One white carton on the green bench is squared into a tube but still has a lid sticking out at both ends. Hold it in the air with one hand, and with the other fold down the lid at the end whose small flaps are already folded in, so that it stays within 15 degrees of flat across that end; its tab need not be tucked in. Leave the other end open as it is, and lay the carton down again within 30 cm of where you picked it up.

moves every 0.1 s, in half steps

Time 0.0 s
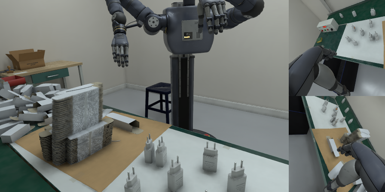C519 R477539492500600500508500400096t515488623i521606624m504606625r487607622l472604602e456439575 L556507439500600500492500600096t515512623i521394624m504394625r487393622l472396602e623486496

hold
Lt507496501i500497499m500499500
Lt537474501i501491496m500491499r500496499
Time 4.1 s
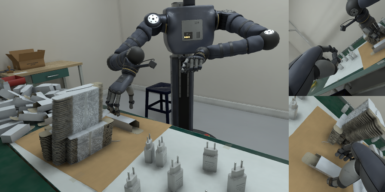C519 R477576436500600500436500423063t514508625i521586626m504586625r488586622l472589609e460544527 L549557470476574437540567563000t533422594i529390621m506460564r490463559l478463555e650524503

hold
hold
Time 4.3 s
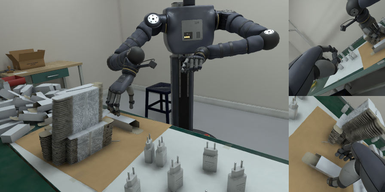C519 R477576436500600500436500423063t514508625i521586626m504586625r488586622l472589609e460544527 L549557470476574437540567563000t533422594i529390621m506460564r490463559l478463555e650524503

hold
R497518495
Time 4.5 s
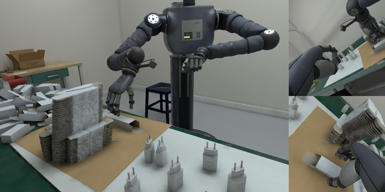C519 R477577435500600500436500423063t514508625i521586626m504586625r488586622l472589609e460544527 L549557470476574437540567563000t533422594i529390621m506460564r490463559l478463555e650524503

R497538492498500499500 L500500500
R497544495
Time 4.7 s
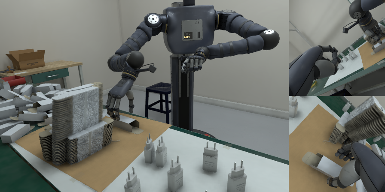C519 R477582435500600500436500423063t514508625i521586626m504586625r488586622l472589609e461545528 L549557470476574437540567563000t533422594i529390621m506460564r490463559l478463555e650524503

R498540499
R500534500
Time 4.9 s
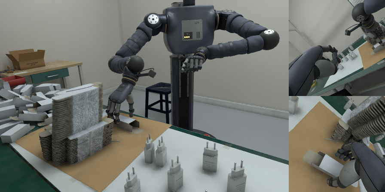C519 R477586434500600500436500423063t514508625i521586626m504586625r488586622l472589609e461546528 L549557470476574437540567563000t533422594i529390621m506460564r490463559l478463555e650524503

R502528501
R500514500
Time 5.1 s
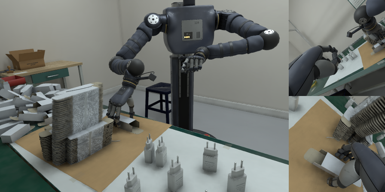C519 R477589435500600500436500423063t514508625i521586626m504586625r488586622l472589609e462547529 L549557470476574437540567563000t533422594i529390621m506460564r490463559l478463555e650524503

hold
hold
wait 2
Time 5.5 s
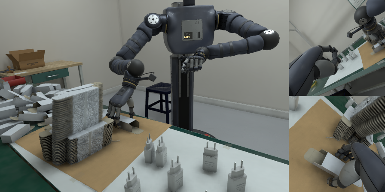C519 R477589434500600500436500423063t514508625i521586626m504586625r488586622l472589609e462548529 L549557470476574437540567563000t533422594i529390621m506460564r490463559l478463555e650524503

Rt501503500i500497500m500496500r500496500l500495500
Rt501504500i500496500m500495500r500495500
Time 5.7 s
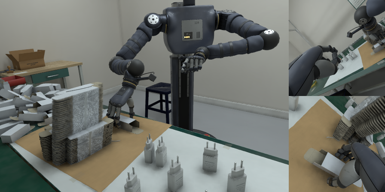C519 R477589434500600500436500423060t515509625i521584626m504584625r488584622l472585609e462548529 L549557470476574437540567563000t533422594i529390621m506460564r490463559l478463555e650524503

Rm500495500r500495500l500495500
Rt500504500i500496500m500495500r500495500l500495500
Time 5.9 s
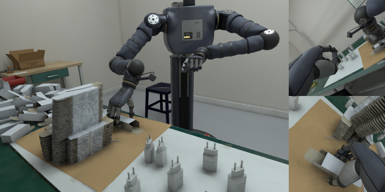C519 R477589434500600499436500423055t515511625i521582626m504581625r488581622l472583609e462548529 L549557470476574437540567563000t533422594i529390621m506460564r490463559l478463555e650524503

Rt500504500i500496500m500495500r500495500l500495500
Rt500504500i500495500m500495500r500495500l500495500
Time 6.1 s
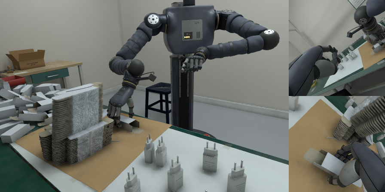C519 R477589434500600499436500423049t515514625i521579626m504577625r488578622l472579609e462548529 L549557470476574437540567563000t533422594i529390621m506460564r490463559l478463555e650524503

Rt500504500i500495500m500495500r500495500l500495500
Rt500504500i500494500m500495500r500495500l500495500
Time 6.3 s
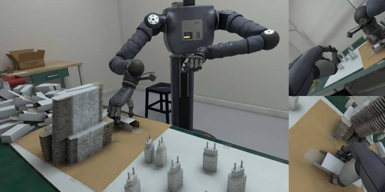C519 R477589434500600499436500423044t515516625i521576626m504574625r488575622l472576609e462548529 L549557470476574437540567563000t533422594i529390621m506460564r490463559l478463555e650524503

Rt500504500i500494500m500495500r500495500l500495500
Rt500505500i500494500m500495500r500495500l500495500
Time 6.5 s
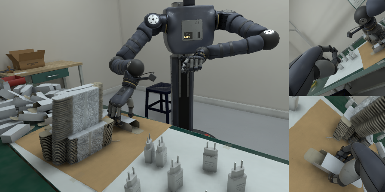C519 R477589434500600499436500423040t515517625i521572626m504572626r488572622l472573609e462548529 L549557470476574437540567563000t533422594i529390621m506460564r490463559l478463555e650524503

Rt500500499i500493500m500500499r500495500l500495500
Rt500505499i500498499m500499499r500495500
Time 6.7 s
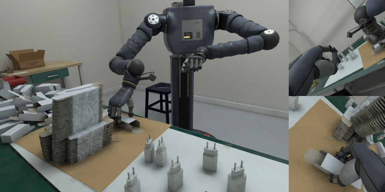C519 R477589434500600499436500423040t515516625i521570626m504571625r488569622l472569609e462548529 L549557470476574437540567563000t533422594i529390621m506460564r490463559l478463555e650524503

Rt500510498i500497498m500499499r500499500
Rt500516498i500496499m500497500r500498499
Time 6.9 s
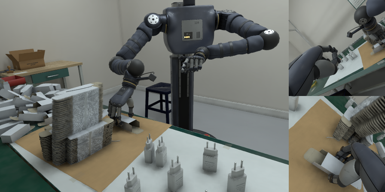C519 R477589434500600499436500423039t516518624i521571625m504571625r487570622l472569609e462548529 L549557470476574437540567563000t533422594i529390621m506460564r490463559l478463555e650524503

R502496501t500514498
R502472501i500494499
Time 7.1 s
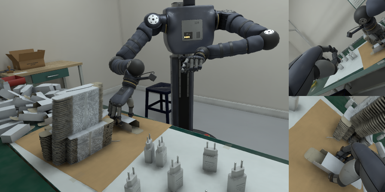C519 R477588435500600500436500423038t516519624i521572626m504571625r487570622l472569609e462548529 L549557470476574437540567563000t533422594i529390621m506460564r490463559l478463555e650524503

R506444500t499511498i500493498m500496499r500498499 L497500497
R528432489502508494500e510482467 L477504483
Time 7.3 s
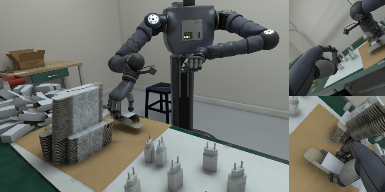C519 R478580434501600499435500424038t516519624i521571625m504571625r487570622l472569609e461546528 L548557469476574437540567563000t533422594i529390621m506460564r490463559l478463555e649524503

R552434476503518490500 L454510468
R567448462505526485500 L435514453e437504488
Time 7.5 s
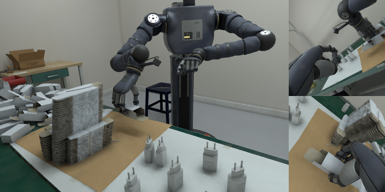C519 R485573431506600500429504429038t516518624i521571625m504571625r487570622l472569609e465544522 L541558465476574437540567563000t533422594i529390621m506460564r490463559l478463555e645525502

R576462454504532483500 L425516446e427500487
R579470454504532483500 L422516447e423504492
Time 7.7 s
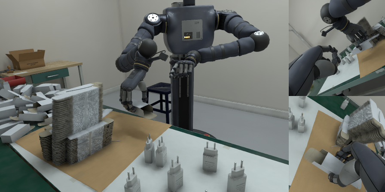C519 R494570426513599501421511439038t516518624i521571625m504571625r487570622l472569609e473544514 L533560458476574437540567563000t533422594i529390621m506460564r490463559l478463555e636525500

R576472457504530483500 L424514448
R571476460503528484500 L429512450497500500500e431526510
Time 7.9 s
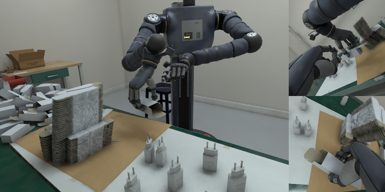C519 R502567421520598501416517449038t516518624i521571625m504571625r487570622l472569609e483542506 L525562452476574437540567563000t533422594i529390621m506460564r490463559l478463555e628526500

R564478465503524487500 L435512455e438542521
R554482470502522488500 L446512462e445546524
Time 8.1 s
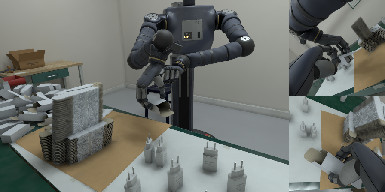C519 R509565417524597500413522456038t516518624i521571625m504571625r487570622l472569609e490539501 L518563448476574436540567563000t533422594i529390621m506460564r490463559l478463555e621530502

R544484477501518490500 L455510470e454542526
R524492487501510493500 L475506484e473524516
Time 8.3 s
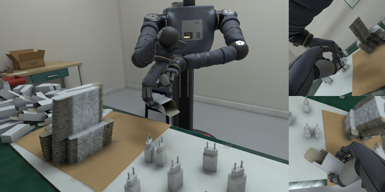C519 R514563415528596499411525462038t516518624i521571625m504571625r487570622l472569609e496536498 L514564445476574437540567563000t533422594i529390621m506460564r490463559l478463555e615535505

R508496497 Le492510506
hold
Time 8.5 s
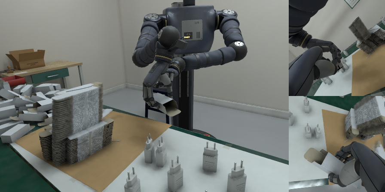C519 R514563415528596499411526463038t516518624i521571625m504571625r487570622l472569609e497535498 L513564444476573436540567562000t533422594i529390621m506460564r490463559l478463555e614536505

hold
L510516501502500501500
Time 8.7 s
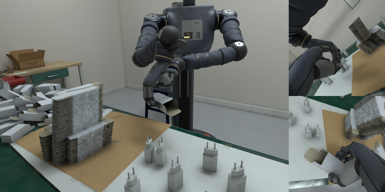C519 R514563415528596499411526463038t516518624i521571625m504571625r487570622l472569609e497535498 L514564444476573436540567562000t533422594i529390621m506460564r490463559l478463555e614536505

L519534503
L519540503e515530516
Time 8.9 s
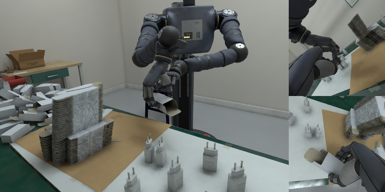C519 R514563415528596499411526463038t516518624i521571625m504571625r487570622l472569609e497535498 L516569445476574437540567563000t533422594i529390621m506460564r490463559l478463555e616538506

L514536502e509536521
R500500500 L510532498e506528518
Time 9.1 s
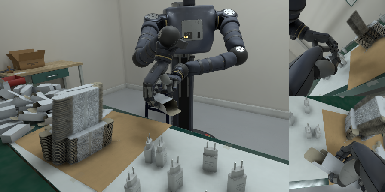C519 R514563415528596499411526462038t516518624i521571625m504571625r487570622l472569609e497535498 L517573445476574437540567563000t533422594i529390621m506460564r490463559l478463555e617542509

L511528493
L512524489
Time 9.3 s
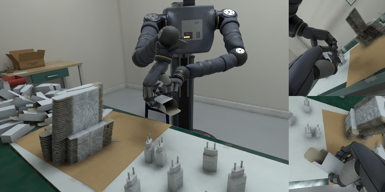C519 R514563415528596499411526462038t516518624i521571625m504571625r487570622l472569609e497535498 L518576444476574437540567563000t533422594i529390621m506460564r490463559l478463555e617544510

L514520483
L511514481
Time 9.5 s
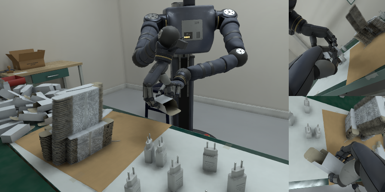C519 R514563415528596499411526462038t516518624i521571625m504571625r487570622l472568609e497535498 L520578442476574437540567563000t533422594i529390621m506460564r490463559l478463555e618545510

L511508478
L508500478
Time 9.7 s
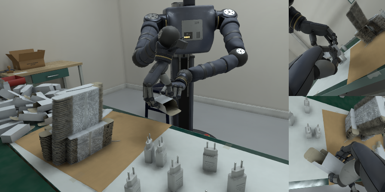C519 R514563415528596499411526462038t516518624i521571625m504571625r487570622l472568609e497535498 L521579439476574437540567563000t533422594i529390621m506460564r490463559l478463555e618545510

L508496478
L506496487
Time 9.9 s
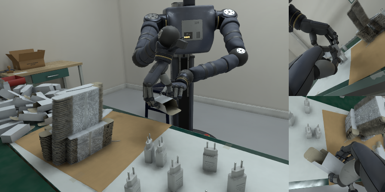C519 R514563415528596499411526462038t516518624i521571625m504571625r487570621l472568609e497535498 L521578438476574437540567563000t533422594i530392622m506460564r490463559l478463555e618544510

L504496498
Rt498512498i499494499m500496498r501499500 L502488523i498498499e510498498
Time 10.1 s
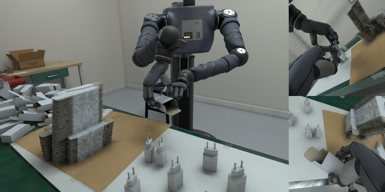C519 R514563415528596499411526462038t516518624i521571625m504571625r487570621l472568609e497535498 L522578438476574437540567563000t533422594i530391622m506460564r490463559l478463555e619544510

L501478548e520500498
L502466562e524502500
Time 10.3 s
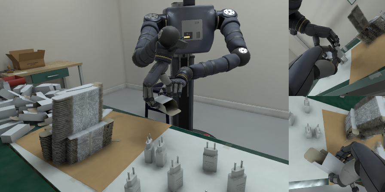C519 R514563415528596499411526462038t515518624i520571625m504571625r488570622l472569609e497535498 L522575444476573437540567563000t533422594i528390621m506460564r490463559l478463555e621544509

L506460563e525502498
L506458558e523500498
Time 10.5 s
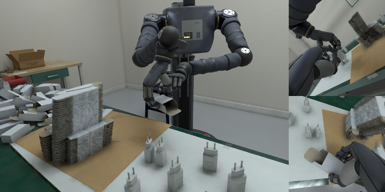C519 R514563415528596499411526462038t515518624i520571625m504571625r488570622l472569609e497535498 L522570451476573437540567563000t533422594i528390621m506460564r490463559l478463555e624544509

L507464548e517498499
L505480528
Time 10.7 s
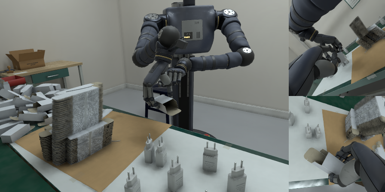C519 R514563415528596499411526462038t515518624i520571625m504571625r488570622l472569609e497535498 L523566456476573437540567563000t533422594i528390621m506460564r490463559l478463555e626544509

L502494510
hold
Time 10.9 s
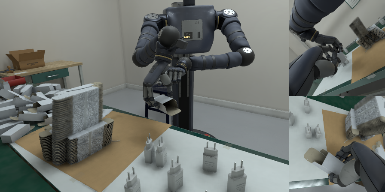C519 R514563415528596499411526462038t515518624i520571625m504571625r488570622l472569609e497535498 L523566456476574437540567563000t533422594i528390621m506460564r490463559l478463555e626544509

hold
R484504510500492506500 L522488511
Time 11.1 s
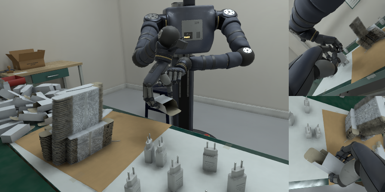C519 R514563415528596499411526462038t515518624i520571625m504571625r488570622l472569609e497535498 L524566457476574437540567563000t533422594i528390621m506460564r490463559l478463555e626544509

R466510521501484511500 L546474523
R453514531501480514500 L556466530e559490498
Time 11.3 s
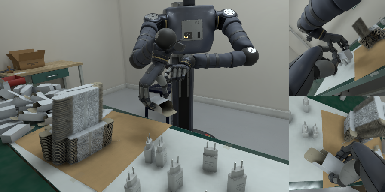C519 R509565418523597501413521456038t515518624i520571625m504571625r488570622l472569609e493537500 L530563460476574437540567563000t533422594i528390621m506460564r490463559l478463555e631544509

R446516535501476517500 L558466531e559488498
R439518537503472518500 L555470528e554490501
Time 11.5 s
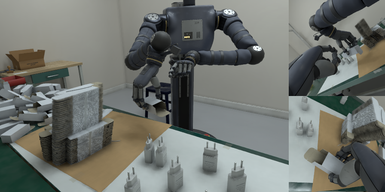C519 R502567422516599504416516447038t515518624i520571625m504571625r488570622l472569609e487540503 L536559463476573437540567563000t533422594i528390621m506460564r490463559l478463555e638543509

R438520539503472518500 L549470526e547490503
R438520539501472517500 L544474522e541490504
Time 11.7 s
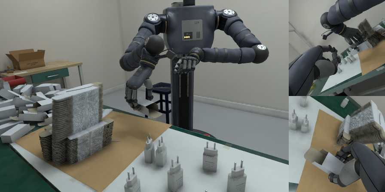C519 R495569426508599506422510439038t515518624i520571625m504571625r488570622l472569609e480541508 L541556466476573437540567563000t533422594i528390621m506460564r490463559l478463555e643542510

R438522539501472517500 L538478520e536490504
R442524537503474518500 L533480517e530492505
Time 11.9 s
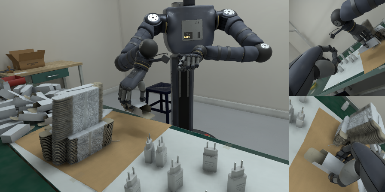C519 R487571431501600507428505431038t515518624i520571625m504571625r488570622l472569609e472543514 L545553468476573437540567563000t533422594i528390621m506460564r490463559l478463555e647540510

R449528532501476517500 L527484515e526494504
R457534526501480514500 L516492509
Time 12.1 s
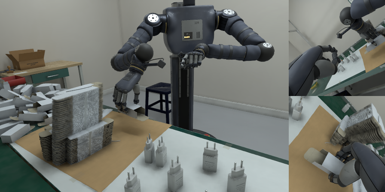C519 R482575434494600507435501424038t515518624i520571625m504571625r488570622l472569609e467543519 L548552470476574437540567563000t533422594i528390621m506460564r490463559l478463555e650540511

R465540520502486510500
R478542510500492506500
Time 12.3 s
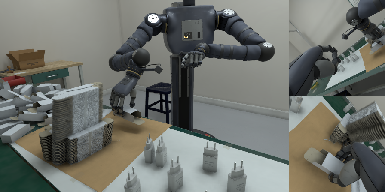C519 R478579436490599508438500422038t515518624i520571625m504571625r488570622l472569609e463544523 L548552470476574437540567563000t533422594i528390621m506460564r490463559l478463555e651540511

R492542501
R498534499
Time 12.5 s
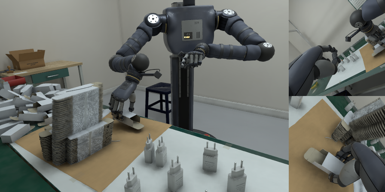C519 R478584436490599507439500421038t515518624i520571625m504571625r488570622l472569609e463545525 L548552470476574437540567563000t533422594i528390621m506460564r490463559l478463555e651540511

R498526499
R500514500
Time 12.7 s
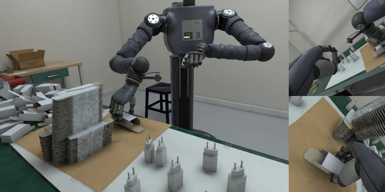C519 R477586436490599507439499421038t515518624i520571625m504571625r488570622l472569609e463546525 L548552470476574437540567563000t533422594i528390621m506460564r490463559l478463555e651540511

L500500500
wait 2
Rt500506500i500497500m500498500
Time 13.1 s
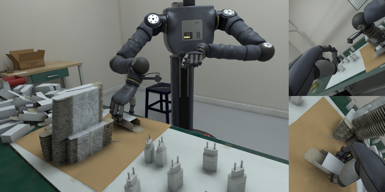C519 R478586436490599507438499421038t515518624i520571625m504571625r488570622l472569609e463546525 L548552470476574437540567563000t533422594i528390621m506460564r490463559l478463555e651540511

Rt499500500i500499500m500499500r500499500
Rt500499500i500502500m500502500r500502500l500502500
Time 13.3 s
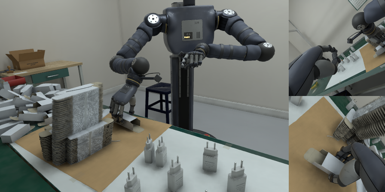C519 R478586436490599507438499421039t515517625i520571625m504571625r488570622l472568609e463546525 L548552470476574437540567563000t533422594i528390621m506460564r490463559l478463555e651540511

Rt500498500i500503500m500503500r500503500l500503500
Rt500497500i500504500m500504500r500505500l500505500
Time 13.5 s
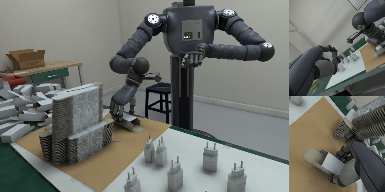C519 R478586436490599507438499421042t515516625i520573625m504573625r488572622l472570609e463546525 L548552470476574437540567563000t533422594i528390621m506460564r490463559l478463555e651540511

Rt500494500i500507500m500508500r500510500l500510500
Rt500496500i500507500l501509500
